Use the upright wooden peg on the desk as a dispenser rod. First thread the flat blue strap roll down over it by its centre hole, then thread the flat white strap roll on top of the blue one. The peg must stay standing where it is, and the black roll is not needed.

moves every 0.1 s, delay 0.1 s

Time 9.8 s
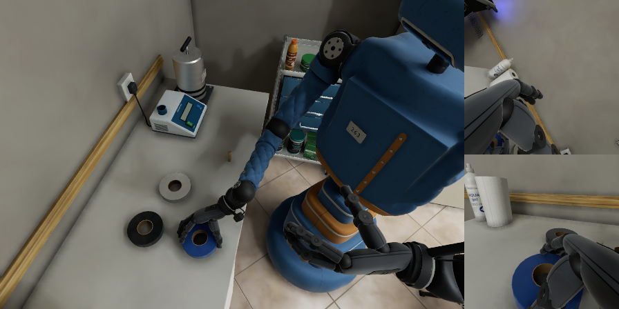C553 R476709322481579442402490518096t518485620i529602624m506614622r482611619e545678416 L537600295446498584584486553096t517513622i529394623m506393625r482393621e643647255

R511470539499500500500t498512503i500496501e497503539
R515478547i500498500e503505545
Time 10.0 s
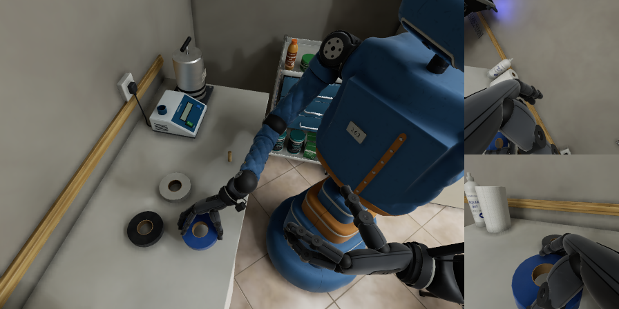C553 R477701327481579442402489518096t518484620i528599626m506614622r482611619e543678422 L537600295446498584584486553096t517513622i529394623m506393625r482393621e643647255

R515484550499499500500m500485503r500496501e506503548
R515489551499499500500i501502500e508501550
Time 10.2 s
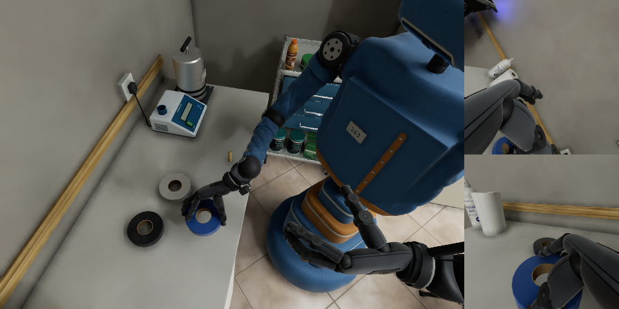C553 R481696337480579441402489518096t518485620i528597626m506614623r482611619e544679433 L537600295446498584584486553096t517513622i529394624m506393625r482393621e643647255

R515492551e509497552
R516494552499500500500e511493553
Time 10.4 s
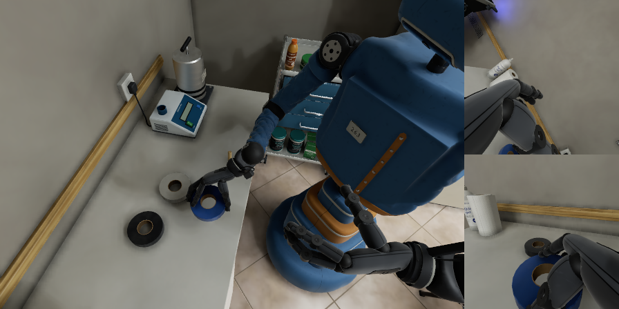C553 R484694348481578441402489518096t517485620i528597626m506614623r482611618e546680444 L537600295446498584584486553096t517513622i529394624m506393625r482393621e643647255

R516495552t497511502i501499500m500486502r500495502e514489554
R516497551499500501500e515484553
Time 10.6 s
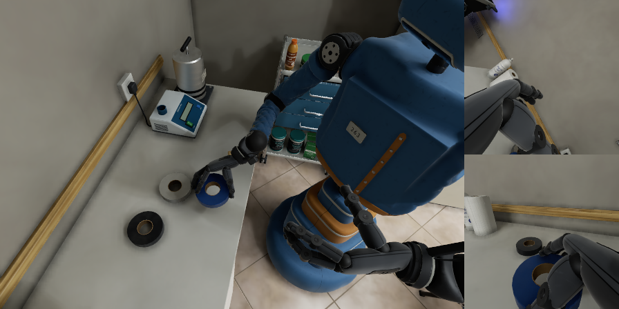C553 R487693360481578440402489518096t518485620i528599626m506614623r482612618e548678456 L537600295446498584584486553096t517513622i529394624m506393625r482393621e643647255

R514497549
R511497538i501499500m500484503r500493502
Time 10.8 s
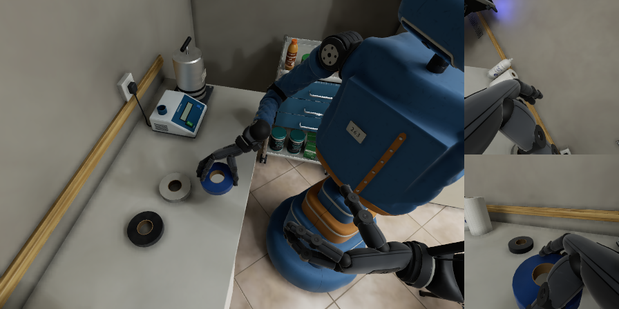C553 R491692371480577440402489518096t517486621i528599626m506615622r481612618e552675468 L537600295446498584584486553096t517513622i529394623m506393625r482393621e643647255

R508498526
R505499513
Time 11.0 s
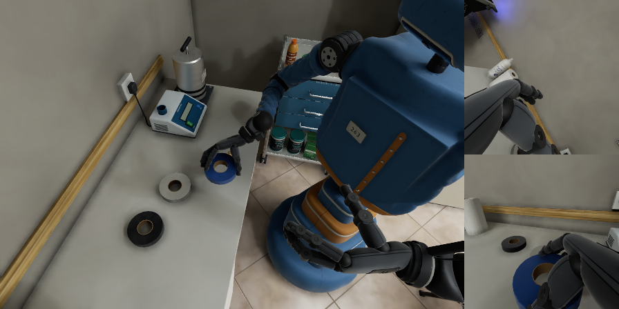C553 R493692380480577439402489518096t517486621i528599626m506615622r481612618e555670477 L537600296446498584584486553096t517513622i529394624m506393625r482393621e643647255

hold
Ri501498501r500492503
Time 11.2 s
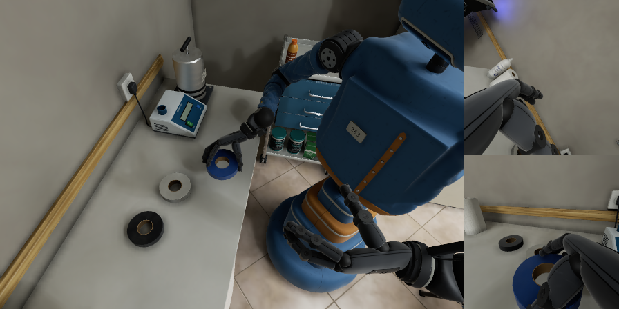C553 R495692383480577439402489518096t517486620i528599625m506615622r481612618e557669481 L537600296446498584584486553096t517513622i529394624m506393625r482393621e643647255

hold
Rt498510502i501498501m500485503
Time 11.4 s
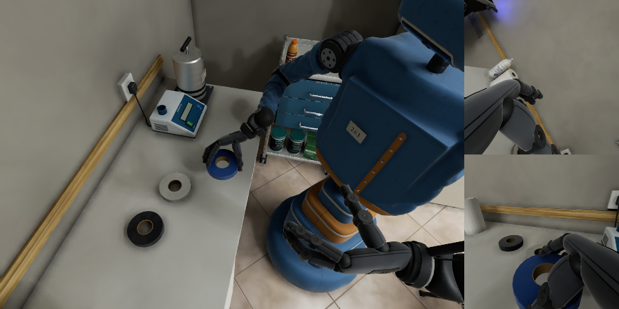C553 R494692383480577439402489518096t517486620i528599626m506615622r481612618e557669481 L537600295446498584584486553096t517513622i529394623m506393625r482393621e643647255

Ri501499500r500491503
Ri501499500
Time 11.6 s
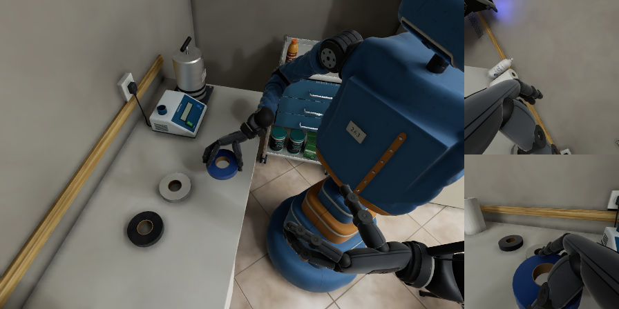C553 R495692383480577439402489518096t517486620i528599626m506615622r482612619e557669481 L537600296446498584584486553096t517513622i529394624m506393625r482393621e643647255

R501498500i501500500m500484503r500491503
Ri502501500r500491503
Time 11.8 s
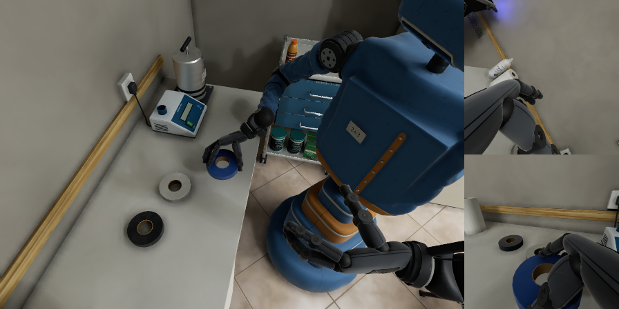C553 R495692383480577439402489518096t517486620i528597626m506615622r482612619e557669481 L537600296446498584584486553096t517513622i529394624m506393625r482393621e643647255

Ri502502500m500485503r500490503
Rt497510502i502501500m500486503r500490503
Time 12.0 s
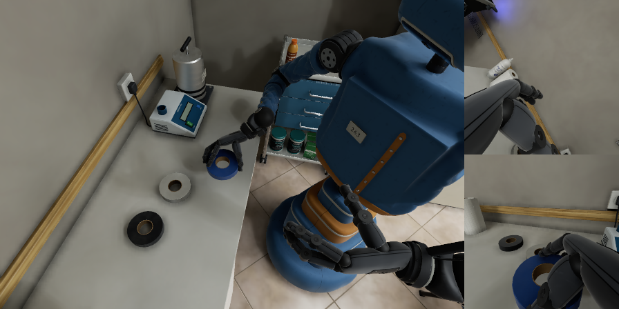C553 R495692383480577439402489518096t517485620i528598626m506615622r482612619e556669481 L537600295446498584584486553096t517513622i529394623m506393625r482393621e643647255

Ri502500500r500490503
R503499507499500500500i502500500m500485503r500490503
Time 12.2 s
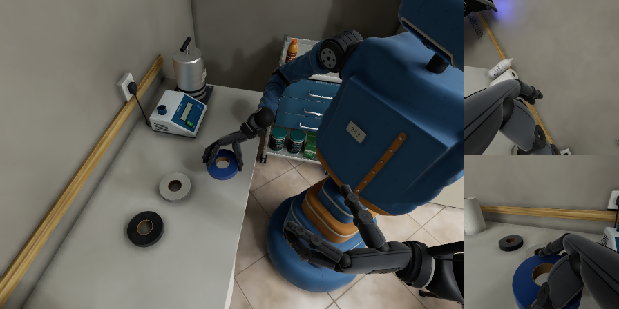C553 R495692383480577439402489518096t517485620i528598626m506615622r482612619e556669481 L537600295446498584584486553096t517513622i529394623m506393625r482393621e643647255

R505500518i502500500m500484503r500490503
R508501530498500501500i502500500r500490503
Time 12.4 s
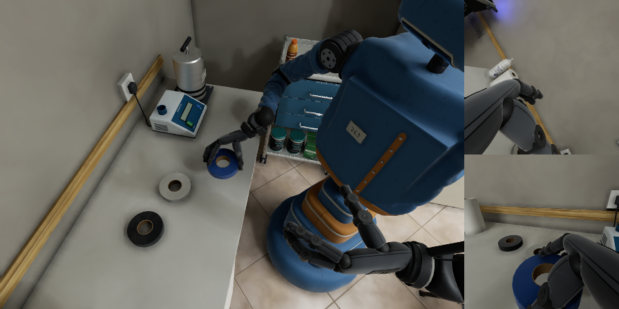C553 R495692385480577439402489518096t517485620i528598626m506615622r482611619e557668482 L537600295446498584584486553096t517513622i529394624m506393625r482393621e643647255

R511501540497500501500i502500500m500485502r500490503e520469538
R512502540497500501500i502500500r500490503e522467535
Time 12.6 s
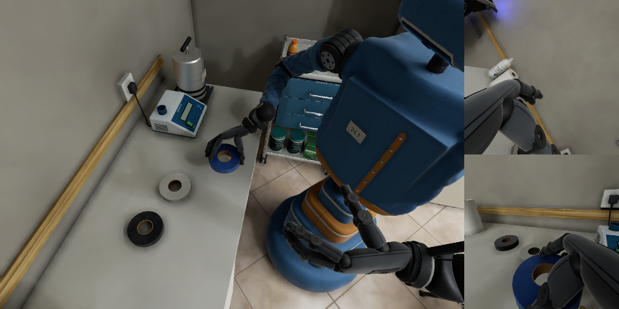C553 R497692393480575437402489518096t517485620i528599626m506615622r482611619e561664488 L537600295446498584584486553096t517513622i529394624m506393625r482393621e643647255

R509503532498500501500i502500500r500490503
R506506523498500500500i502500500m500487503r500490503
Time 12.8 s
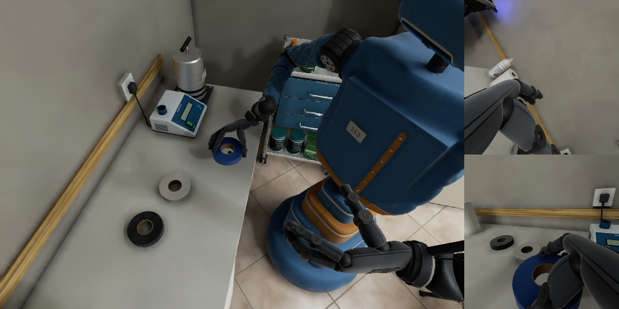C553 R500693402479574436402488518096t517485620i528599626m506614622r482611619e568653499 L537600296446498584584486553096t517513622i529394624m506393625r482393621e643647255

R505512516i502500500r500490503
R503516510i502500500m500486503r500490503
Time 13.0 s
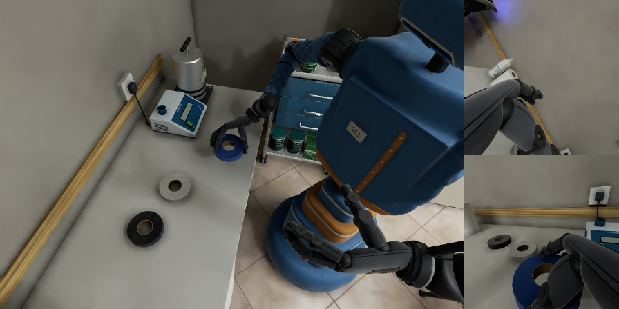C553 R500695405480573435402489518096t517485620i528599626m506615622r482611619e570652500 L537600296446498584584486553096t517513622i529394623m506393625r482393621e643647255

R502519505i502500500m500485503r500490503
R502520502i502500500r500490503e507512493
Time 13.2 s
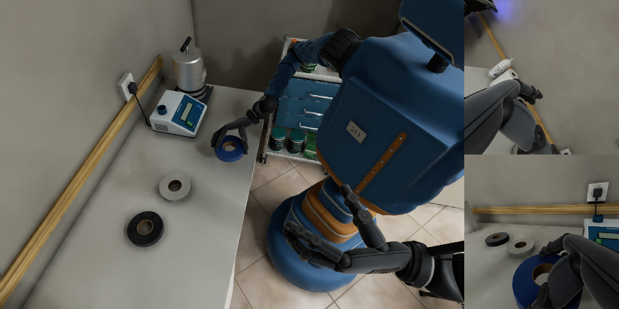C553 R501699407479573435402489518096t517485620i528599626m506615622r482611619e573653500 L537600296446498584584486553096t517513622i529394623m506393625r482393621e643647255

R501520501i502500500r500490503e506512493
R501520500i502500500r500490503e506512492
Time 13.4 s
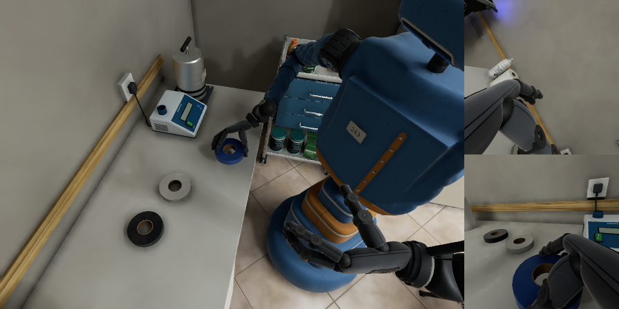C553 R501704407479573435402489518096t517485620i528599626m506615622r482611619e576656499 L537600296446498584584486553096t517513622i529394624m506393625r482393621e643647255

R501521500i502500500r500490503e506513491
R501520501i502500500r500490503e506512492
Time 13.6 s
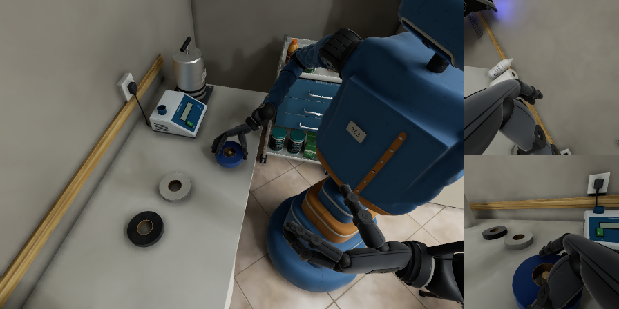C553 R501709407479573435402489518096t517485620i528599626m506615622r482611619e577658497 L537600296446498584584486553096t517513622i529394624m506393625r482393621e643647255

R501517501i502500500r500490503e506511492
R501512500i502500500r500490503e504508494
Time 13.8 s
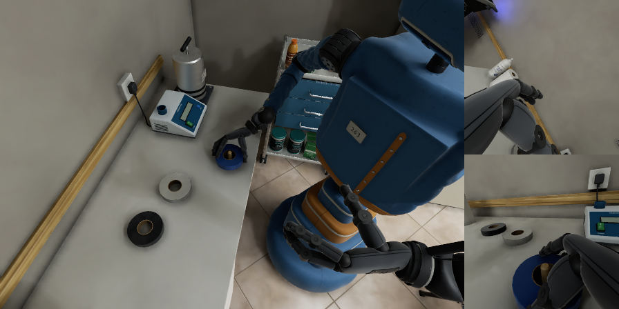C553 R501714407479573435402489518096t517485620i528599626m506615622r482611619e580662495 L537600296446498584584486553096t517513622i529394624m506393625r482393621e643647255

Ri502500500r500490503e501503497
R501500501i502500500r500490503
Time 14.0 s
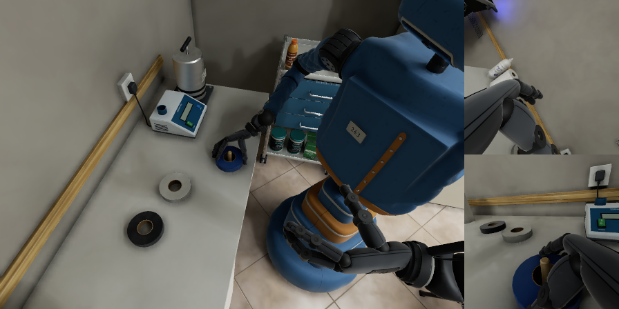C553 R501716407479573435402489518096t517485620i528599626m506615622r482611619e580663494 L537600296446498584584486553096t517513622i529394624m506393625r482393621e643647255

Ri502500500r500490503
Ri502500500r500490503
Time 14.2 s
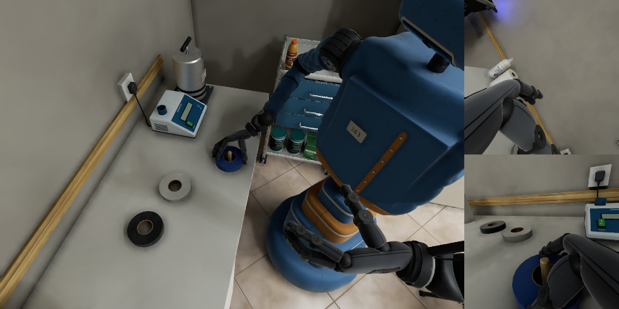C553 R501716407479573435402488518096t517485620i528599626m506615622r482611619e580663494 L537600296446498584584486553096t517513622i529394624m506393625r482393621e643647255

Rt498505501i501500500m500493502r500495502
Rt499500500m500500501r500500501
Rt500499500i500501500m500501500r500501499
Rt500498499i500502500m500501499r500501499
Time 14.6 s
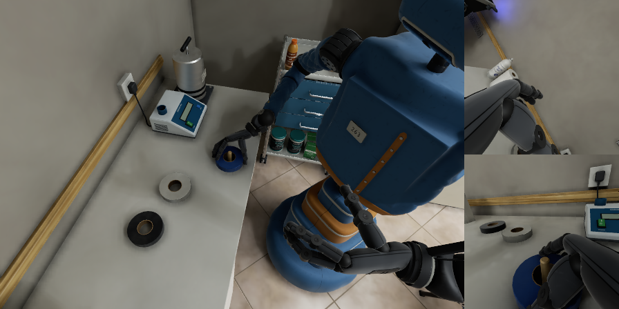C553 R501716407479573435402488518096t517484620i528599626m506616622r481613619e580663494 L537600295446498584584486553096t517513622i529394623m506393625r482393621e643647255

Rt500498498i500503499m500501498r500501498
R500498500t500497498i500503499m500502498r500502498
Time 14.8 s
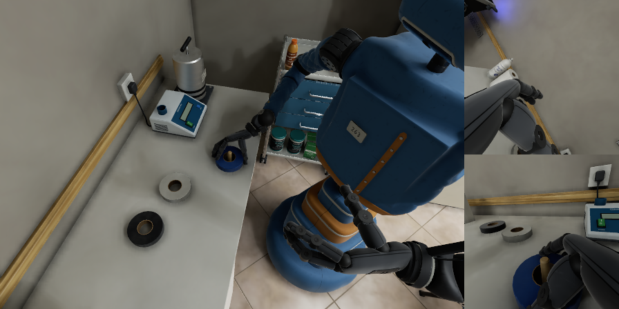C553 R501716407479573435402489518096t517483620i528599626m506617622r481614618e580663494 L537600295446498584584486553096t517513622i529394623m506393625r482393621e643647255

Rt500490496i502515493m500506494r499507495
R501497500t500487493i503523486m500509491r499510492
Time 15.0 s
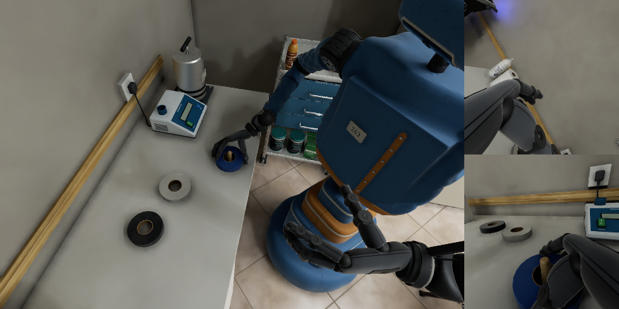C553 R501716407479573435402489518096t517481618i529602625m506618620r481615617e580663494 L537600295446498584584486553096t517513622i529394623m506393625r482393621e643647255

R501493501i502517489m500506493r499508494
R502488503t500495497i501511492m500503497
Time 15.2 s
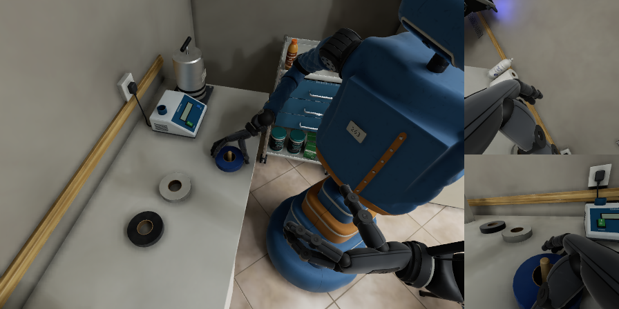C553 R501715407479573435402489519096t517476616i530616617m506624615r481621612e580663494 L537600296446498584584486553096t517513622i529394624m506393625r482393621e643647255

R503479506
R503467509i500502499m500499501e492477516
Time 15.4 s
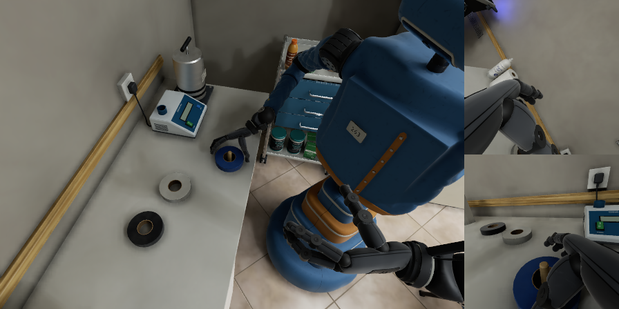C553 R501712408479573435402489519096t517474616i531621613m506625613r480624610e580661495 L537600296446498584584486553096t517513622i529394624m506393625r482393621e643647255

R499459506500502500500e485474516
R491456501501505500500t500498498e477479510
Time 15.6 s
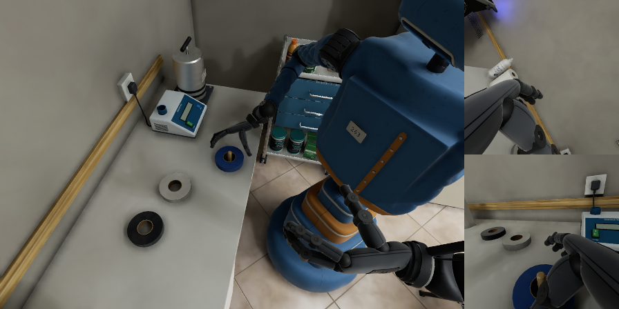C553 R501704410479573435402489519096t516471614i531623612m506625613r480624610e579656499 L537600296446498584584486553096t517513622i529394624m506393625r482393621e643647255

R479464493502507500500e467493498
R468480483502508499500e461512482
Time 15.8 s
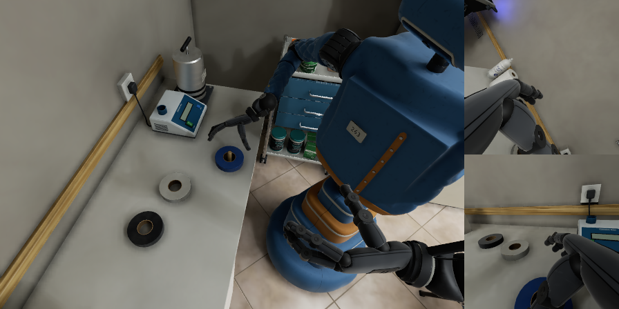C553 R498695410476574437403489524096t516470613i531623612m506624614r480624610e574651501 L537600296446498584584486553096t517513622i529394623m506393625r482393621e643647255

R461493477502508499500e468532467
R459501474502508499500e473541456
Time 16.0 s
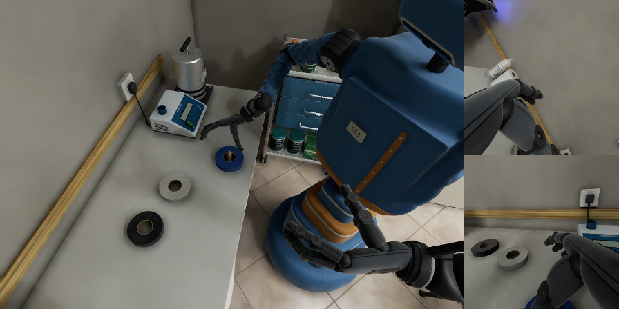C553 R490692405473575440405489530096t516469612i531623612m506624614r480624610e565654498 L537600295446498584583486553096t517513622i529394624m506393625r482393621e643647255

R459506472502508499500e472537451
R459508471503508499500e472530448
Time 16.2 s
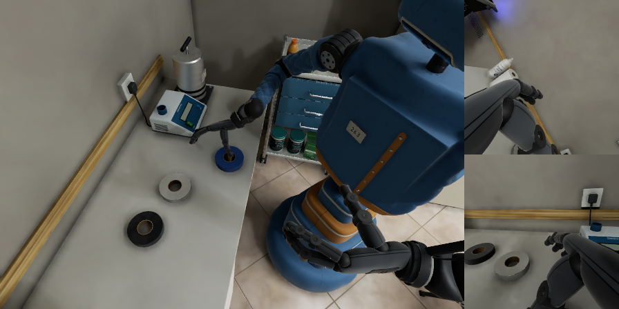C553 R480693400470576443407490535096t516469612i531623612m506624614r480624610e559663489 L537600296446498584584486553096t517513622i529394624m506393625r482393621e643647255

R460509471503508500500e474524447
R461510472502509500500e476519447
